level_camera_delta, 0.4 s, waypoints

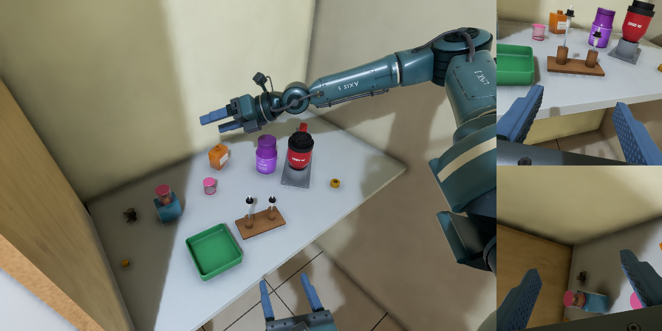R -89 375 572, -92 39 10, 36 68 64, 82. L 62 524 237, -18 17 97, 98 2 18, 72. Base. Camera 573, -1 67 74, 100 1 0

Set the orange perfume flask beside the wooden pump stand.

R492575557518484440500 L500500500 B500500500
